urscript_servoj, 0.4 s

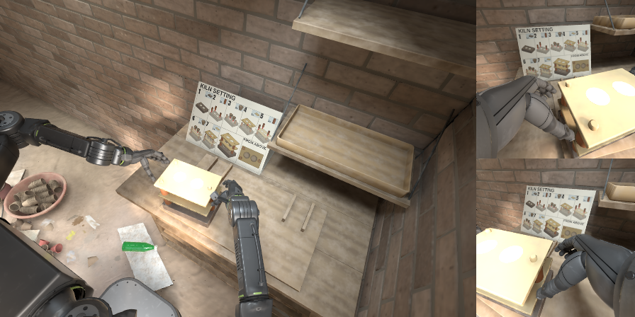R joints 66 70 -65 109 92 -45 43, 533 -218 188, -5 62 -78, 100 7 -1, 75, tips 13 -5 105, 18 83 105, 3 83 105, -11 83 102, -23 82 89. L joints 92 44 -95 123 48 -56 115, 507 21 189, 5 -61 -79, -99 -15 5, 75, tips 12 4 105, 18 -83 105, 3 -83 105, -11 -83 103, -24 -84 88. Torso joints 660. Base. Camera 171 -450 897, 58 28 -77, 49 -87 5
servoj([1.1558, 1.2285, -1.1333, 1.8954, 1.5996, -0.7798, 0.7459]) # right
rq_move(18) # right
set_thumb([0.013, -0.005, 0.105]) # right
set_index([0.018, 0.083, 0.105]) # right
set_middle([0.003, 0.083, 0.105]) # right
set_ring([-0.011, 0.083, 0.102]) # right
set_little([-0.023, 0.082, 0.089]) # right
servoj([1.6103, 0.7701, -1.6622, 2.1400, 0.8392, -0.9756, 2.0141]) # left
rq_move(18) # left
set_thumb([0.012, 0.004, 0.105]) # left
set_index([0.018, -0.083, 0.105]) # left
set_middle([0.003, -0.083, 0.105]) # left
set_ring([-0.011, -0.083, 0.103]) # left
set_little([-0.024, -0.084, 0.088]) # left
set_torso([0.660])
set_base([0.000, 0.000, 0.0000])

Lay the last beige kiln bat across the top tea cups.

servoj([1.2217, 1.2820, -1.0701, 1.8812, 1.7205, -0.8911, 0.6884]) # right
rq_move(0) # right
set_thumb([0.013, -0.008, 0.104]) # right
set_index([0.018, 0.086, 0.105]) # right
set_middle([0.003, 0.087, 0.105]) # right
set_ring([-0.011, 0.087, 0.102]) # right
set_little([-0.023, 0.085, 0.087]) # right
servoj([1.7391, 0.8607, -1.6439, 2.1870, 1.0151, -0.9833, 1.9303]) # left
rq_move(0) # left
set_thumb([0.013, 0.008, 0.104]) # left
set_index([0.018, -0.086, 0.105]) # left
set_middle([0.003, -0.086, 0.105]) # left
set_ring([-0.011, -0.087, 0.103]) # left
set_little([-0.024, -0.086, 0.087]) # left
set_torso([0.658])
set_base([0.000, 0.000, 0.0001])
